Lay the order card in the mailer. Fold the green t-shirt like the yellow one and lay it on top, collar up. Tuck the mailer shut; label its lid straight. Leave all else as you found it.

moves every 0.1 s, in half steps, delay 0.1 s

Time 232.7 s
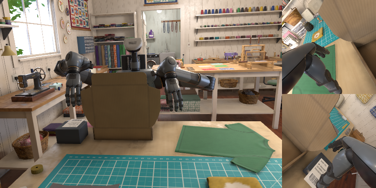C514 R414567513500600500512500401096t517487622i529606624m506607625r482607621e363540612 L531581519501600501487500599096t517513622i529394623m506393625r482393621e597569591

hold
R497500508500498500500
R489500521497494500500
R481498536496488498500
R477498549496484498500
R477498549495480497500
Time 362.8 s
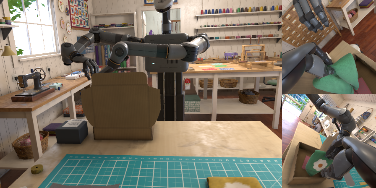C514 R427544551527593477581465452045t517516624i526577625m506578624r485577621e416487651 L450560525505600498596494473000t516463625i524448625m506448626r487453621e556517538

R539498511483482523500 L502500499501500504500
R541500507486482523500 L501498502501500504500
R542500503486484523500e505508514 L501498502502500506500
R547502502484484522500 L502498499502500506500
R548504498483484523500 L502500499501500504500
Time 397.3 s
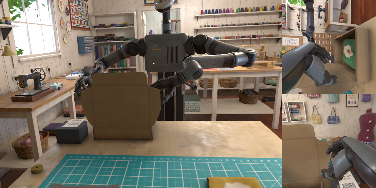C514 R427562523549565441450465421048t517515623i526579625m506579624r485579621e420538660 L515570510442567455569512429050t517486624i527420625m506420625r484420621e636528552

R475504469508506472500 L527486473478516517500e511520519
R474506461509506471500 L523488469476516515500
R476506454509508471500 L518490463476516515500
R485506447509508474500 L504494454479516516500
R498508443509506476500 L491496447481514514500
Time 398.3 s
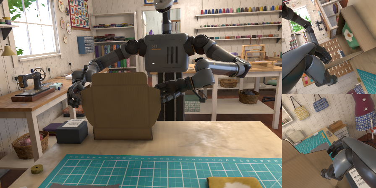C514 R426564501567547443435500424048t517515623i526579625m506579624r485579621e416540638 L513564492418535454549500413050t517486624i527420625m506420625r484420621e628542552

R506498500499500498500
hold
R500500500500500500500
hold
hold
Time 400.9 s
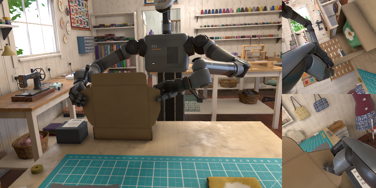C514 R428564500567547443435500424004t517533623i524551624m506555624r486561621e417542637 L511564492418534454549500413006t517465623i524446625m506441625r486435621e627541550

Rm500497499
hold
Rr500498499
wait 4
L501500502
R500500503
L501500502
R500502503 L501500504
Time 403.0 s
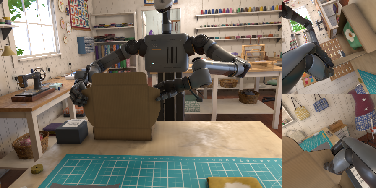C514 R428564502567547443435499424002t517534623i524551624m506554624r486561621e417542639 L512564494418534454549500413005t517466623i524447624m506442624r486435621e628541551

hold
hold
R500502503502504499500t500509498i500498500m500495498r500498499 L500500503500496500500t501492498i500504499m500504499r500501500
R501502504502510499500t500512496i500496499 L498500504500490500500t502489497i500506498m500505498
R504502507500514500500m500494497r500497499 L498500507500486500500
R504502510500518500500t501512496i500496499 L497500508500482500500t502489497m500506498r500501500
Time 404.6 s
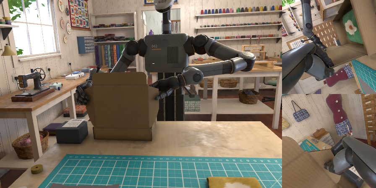C514 R430564506541547422412500453000t516536623i524550624m506554625r486561621e439569641 L510564498440535428577499436002t517465623i524448624m506444624r486436621e636536555

R511502504499520498500 L491500505498480501500r500501500e468598549
R513502502500520497500 L491500505500478500500m500503498e463590549
R515500502502520499500 L491500505500478500500t501489496e457578545
R515500502500520500500 L490500506500480500500r500501500e454570545
R514500501500518500500 L490500506500480500500e452564542
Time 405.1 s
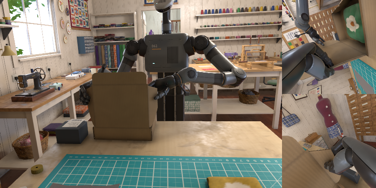C514 R431564508527548416405500469000t516537623i524551625m506554625r486561620e450576639 L509564500454535418587500451001t517464623i524449624m506445624r486437621e628558566

R514500501499518498500 L488500505500480500500
R516502500499518498500 L488500505500480500500r500501500
R516502500500518500500 L490500504500480500500i500503499
R513500499500514500500e519506486 L493500504499484498500
R511500498500510497500 L494502502499490498500r500501500
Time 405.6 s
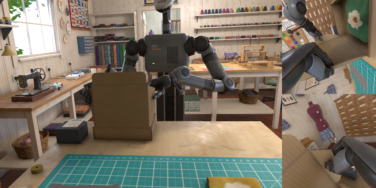C514 R433564508512547413401500486000t516538622i524552625m506554625r486560620e460580635 L507564501469535412594500467001t517464623i524449624m506446623r486438621e617571576

L496502501500494500500i500504498
hold
R506500498500500500500t501508497i500494497m500492496 Lt500489497r500501500
hold
hold
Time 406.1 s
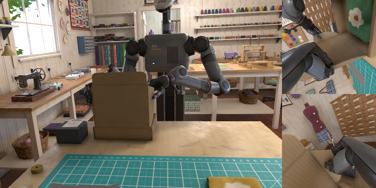C514 R434564509508547412400500491000t516538622i524552625m506554625r486560620e461580634 L506564501473534410596500472000t517464623i524449624m506446623r486440621e613574578

R507500499500502500500 L496500501500496500500r500501500
R511500501500506500500 L491500502500492500500
R516502500499510498500 L487502503500488500500
R518502500497512500500t501508498r500501501 L484502503500486500500r500501500
R518500500498514501500 L484502503500486500500
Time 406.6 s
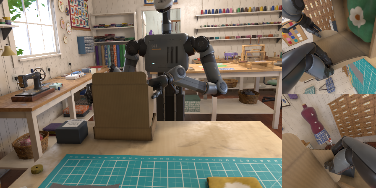C514 R434564509504548412400500495000t517538622i524552624m506554624r486559620e464581633 L506564501477534409597500475000t517464623i524449624m506446623r486441621e609576581

R519500497500514500500 L484500503502486499500m500500501
R520502496499512498500e510502484 L483502502502486499500t501490497i500504499r500501500
R519502497499512498500i500494498r500499500e498498486 L483500502499486498500
R517502495502512499500e498498483 L483502502500486500500
R517502493502512499500e500498479 L482500500502486499500r500501500e467504505
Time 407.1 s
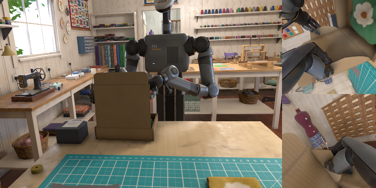C514 R438564509492546412400500509000t517538623i524552625m506554624r486560621e467582630 L502564502490534406599500490000t517463623i524447624m506446624r486442621e598580586

R519502491500512500500e497498479 L483502499502488499500e472500495
R519502491500512500500e496498477 L483502496500488500500e475500495
R518502490500510500500e496496477 L483502496500488500500m500500499r500501500e478498493
R516502491499510498500e496496477 L483502499500490500500e481496487
R513502491500506500500i499491497m500495498r500499500 L484500500502494499500e488496486
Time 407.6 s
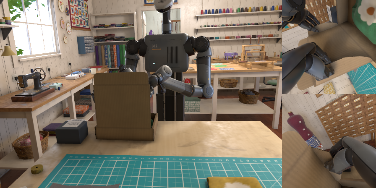C514 R441564508481547414402499521000t518538623i524554625m506553624r486559621e466581624 L499564501502534406600500502002t517465623i524447625m506446623r487443621e590581586

R510502494502504499500 L489500499502496499500r500501500e492496485
R509502495 Li500504498e496496490
hold
Lr500501500
hold
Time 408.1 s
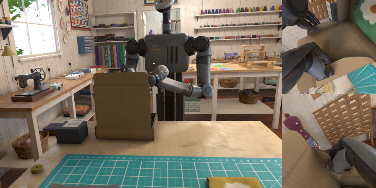C514 R442564508477547415403500526000t518538623i524555626m506553624r486558621e467581621 L498564501506534406600500506003t517466624i524447624m506446623r487444621e589580584

Rt499505498i499492497m500496498r500499500 Lt501490497i500503499
Rt500502499i500497499m500499499 Lt500497499i500501500e502498493
Rt500499500i500501500m500501500r500501500 Lt500501500i500499500r500499500e507496486
Rt500499500i500501500m500501500r500502500 Lt500501500i500499500m500498500r500498500
Rt500498500i500501500m500501500r500503500 Li500497500m500497500r500497500
Rt500497500i500502499m500501499r500504500 Lt500500499i500497500m500496500r500496500
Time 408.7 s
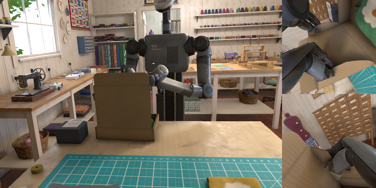C514 R442564508477547415403500526002t517537623i524557626m506556625r486559621e467581621 L497564501505534406600500506008t516470624i524446624m506446623r487444620e590579582

Rt500494500i501507499m500506499r499506500 Lt500503499i501492500m500494501r499493500
Rt500488501i502518500m500513500r499510500 Lt501509499i501486500m500488501r499490500
Rt500483501i502518498m500515499r499514500 Lt501514499i502482501m500485502r499485500
Rt500483501i501515499m500519498r499513500 Lt501516499i501484501m500484501r499486501
Rt499490500i501506499m500511499r499510500 Lt501512499i501490500
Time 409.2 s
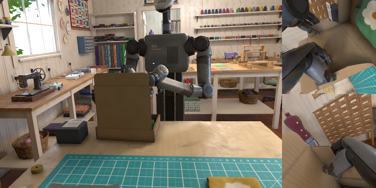C514 R443564507478547415403500525033t517523624i526574625m506571624r485573621e467581621 L497564501505534406600500506037t517483623i526429625m506430624r485429621e590579582

Rm500504501r499509500 Lt501507499
Rr499507500 Lr500498500
Ri500499500m500498501 Lt500499500
Lt500497500
Rr500498500 Lt500495501
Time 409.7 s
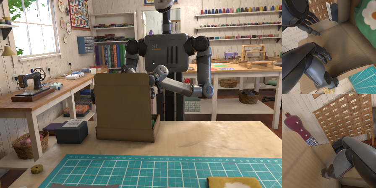C514 R443564507478547414403500525046t517516623i526578624m506578625r484585621e467581621 L497564501505534406600500506054t517493622i526422625m506423624r485422621e590579582

Rr500496500 Lt500494501
Rr500495500 Lt500493501
Lt500493500
Rr500496500 Lt500494500
hold
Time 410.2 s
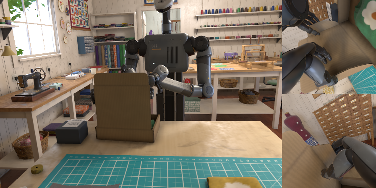C514 R442564507478547415403500525046t517515623i526577624m506578625r484582621e467581621 L497564501505534406600500506048t517487623i526422625m506423624r485422621e590579582

Rr500497500 Lt501496500e506498492
L500500503t501496500e509494486
R501500502 Le508496491
hold
hold
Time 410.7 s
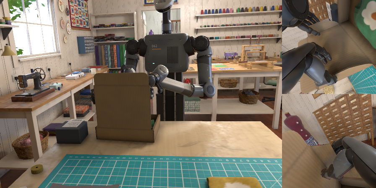C514 R443564507478547415403500525046t516515623i526577624m506578625r484580621e467581622 L497564501505534406600500506046t517485624i526422625m506423624r485422621e592579580

hold
hold
R500500503
L500500503
hold
Lt500498500
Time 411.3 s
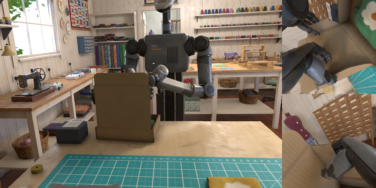C514 R443565508478547415403500525046t516515623i526577624m506578625r484580621e467581622 L497564501505534406600500506046t517485624i526422625m506423624r485422621e592579580

Rr500499499
hold
R501498502 Lt500499500
Rr500499500
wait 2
R498500501t500505500i500496500m500495500r500500501 L508500493t500499500i500505500m500505500r500505500
R497500505 L515498487500502500500
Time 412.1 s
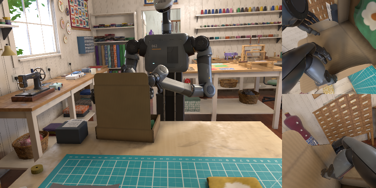C514 R443564508478547414403500525045t516515623i526577624m506578625r484581621e467581622 L497564501505534406600500506046t517485624i526422625m506423624r485422621e592579580

R495498507i500496500m500495500 L515500481500504500500i500505500m500505500r500506500
R497498508t500504500i500496500m500500499 L514500480498504501500i500505500m500505500r501506500
R495500507i500496500 L511500479500504500500i500505500m500505500r501506500
R495500507t500503500i500496500m500501500r500500499 L510498484500504500500i500505500m500505500r501506500
Rt500503500i500497500 L507498486i500505500m500505500r501506500
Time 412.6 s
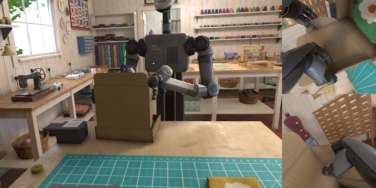C514 R441564510478547414403500525034t517522623i526571624m506575624r484581622e466581624 L501564496502534406600500502037t517485624i526431625m506431624r486432621e596578578

R500500503t500504500i500496500 L506500489500502500500i500505500m500505500r501506500
Ri500501500 L505500496i500505500m500505500r501506500
R501500502t500503500 L504500499i500505500m500505500r501506499
Rt500503500 Li500505500m500505500r501506499
Rt500503500 Li500505500m500505500r501506500
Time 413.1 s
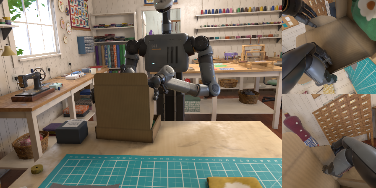C514 R441564510478547415403500525030t517526623i526570624m506575625r484581621e466581624 L502564495501534406600500501029t517484624i525438625m506439624r486441621e598577577

Rt500503500 Li500505500m500505500
R503500500t500503500i500501500 Li500505500m500505500r500505500
Li499505500m500505500
Rt500503500 Lt500496500m500502500
Lt500490499i500501499m500500499r500502500
